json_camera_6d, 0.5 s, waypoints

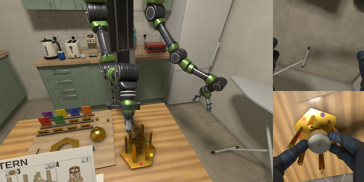R -33 156 565, -1 84 55, -6 -55 83, 30, tips 0 -24 145, 12 23 146, -12 23 147. L 514 107 1031, -1 84 54, -45 -49 75, 126, tips 0 75 145, 12 -74 147, -12 -74 147. Base. Camera 1484, 1 -84 -54
{"right": {"position": [-0.033, 0.156, 0.565], "rotation": [-0.998, 0.019, -0.053, -0.055, -0.549, 0.834], "gripper": 0.030, "thumb": [0.000, -0.024, 0.145], "index": [0.012, 0.023, 0.146], "middle": [-0.012, 0.023, 0.147]}, "left": {"position": [0.514, 0.107, 1.031], "rotation": [-0.894, 0.237, -0.380, -0.447, -0.491, 0.748], "gripper": 0.126, "thumb": [0.000, 0.075, 0.145], "index": [0.012, -0.074, 0.147], "middle": [-0.012, -0.074, 0.147]}, "base": [0.000, 0.000, 0.000]}

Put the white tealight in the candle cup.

{"right": {"position": [0.011, 0.171, 0.568], "rotation": [-0.983, 0.094, -0.159, -0.185, -0.533, 0.826], "gripper": 0.015, "thumb": [0.000, -0.015, 0.143], "index": [0.012, 0.016, 0.145], "middle": [-0.012, 0.015, 0.145]}, "left": {"position": [0.514, 0.107, 1.030], "rotation": [-0.894, 0.237, -0.380, -0.447, -0.490, 0.748], "gripper": 0.126, "thumb": [0.000, 0.075, 0.145], "index": [0.012, -0.074, 0.147], "middle": [-0.012, -0.074, 0.147]}, "base": [0.000, 0.000, 0.001]}
